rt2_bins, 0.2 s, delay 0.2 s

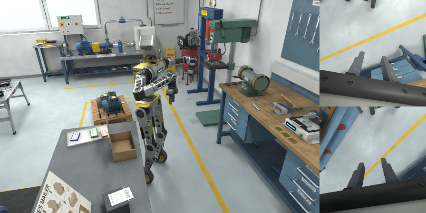R 329 -246 226, 0 1 -100, 0 100 1, 40. L 331 244 226, 0 0 -100, 0 100 0, 40. Base. Camera 953 -1723 1007, -40 80 -46, 90 43 -3

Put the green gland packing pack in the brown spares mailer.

0 128 128 128 128 128 128 163 128 128 128 128 128 128 161 128 128 104
